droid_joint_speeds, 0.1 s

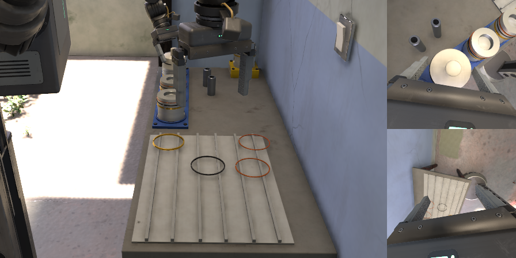R joints 149 52 -136 120 -78 30 -138, 416 -403 409, 0 0 -100, -97 -26 0, 110. L joints 76 73 -102 63 -48 39 -149, 491 601 137, 31 -48 -82, -84 -54 0, 106. Torso joints 830. Base. Camera 257 -1056 700, 17 86 -47, 98 -18 2

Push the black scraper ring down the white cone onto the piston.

[0.02, 0.02, 0.00, 0.03, -0.01, 0.00, 0.01, 0.00, 0.24, -0.17, -0.29, -0.30, -0.29, 0.29, -0.53, 0.04, 0.000, 0.000, 0.000, 0.00]
